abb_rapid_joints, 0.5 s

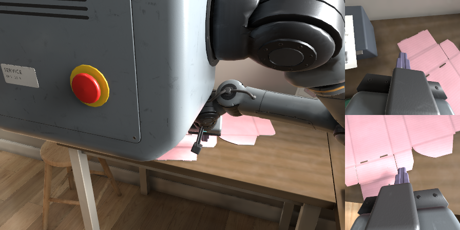R joints 41 34 -78 110 -32 -67 103, 459 -51 770, 59 12 -80, 20 -98 0, 0. L joints 42 -2 21 42 -16 -44 -25, 776 237 769, 66 -25 -70, -35 -94 0, 0. Torso joints 543. Base. Camera -336 -243 1289, 82 31 -48, 35 -94 -1
T_ROB_R: MoveAbsJ [41.1,34.0,-78.4,110.3,-32.4,-67.1,102.7], vmax, fine, tool0;
T_ROB_R: g_MoveTo 0.0;
T_ROB_L: MoveAbsJ [42.0,-2.2,21.0,41.6,-16.4,-43.6,-24.8], vmax, fine, tool0;
T_ROB_L: g_MoveTo 0.0;
Set_torso [542.6];
Set_base [0.0,0.0,0.0];

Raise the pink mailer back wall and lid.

T_ROB_R: MoveAbsJ [44.6,33.8,-88.6,106.9,-19.3,-64.6,98.2], vmax, fine, tool0;
T_ROB_L: MoveAbsJ [45.6,0.0,21.3,30.0,-15.7,-36.4,-27.2], vmax, fine, tool0;
T_ROB_L: g_MoveTo 0.2;
Set_base [0.0,-0.1,0.0];
